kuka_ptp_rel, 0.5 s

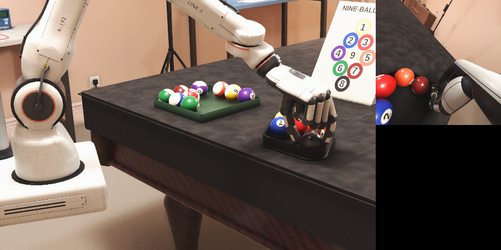R joints 2 18 110 -69 34 78, 690 -100 48, 8 -6 -99, 76 -64 10, 30, tips 23 32 177, 21 102 178, 9 64 89, -14 61 79, -31 59 72. Torso joints 405. Camera 96 -1301 534, 22 92 -32, 97 -25 -5

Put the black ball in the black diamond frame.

PTP_REL {A1 -0.02, A2 -0.10, A3 -0.03, A4 0.17, A5 0.09, A6 -0.24}
GRIP(33.2)
SET_thumb({thumb_x -0.9, thumb_y -26.5, thumb_z 6.3})
SET_index({index_x -3.5, index_y 26.5, index_z 5.5})
